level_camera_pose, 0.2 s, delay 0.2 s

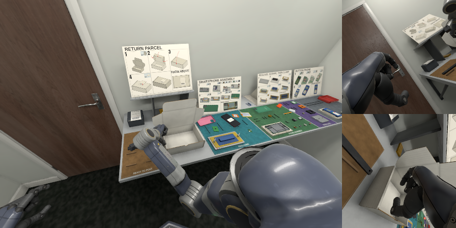R -39 542 421, 50 85 16, -22 -5 97, 20, tips 17 23 107, 17 71 108, 6 44 74, -10 40 66, -21 39 60. L -441 490 120, 11 57 81, -8 82 -57, 42, tips 15 -8 118, 15 -86 119, 7 -44 74, -10 -40 66, -21 -39 60. Base. Head -30 40. Camera 664, 0 64 76, 100 0 0
R490636355550585516478495597020t500500500i500500500m500500500r500500500l500500500 L390623280511557581492582443042t500500500i500500500m500500500r500500500l500500500 B500500500 E500500

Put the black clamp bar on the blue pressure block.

R470644358558580515478497598020r500500501 E501500
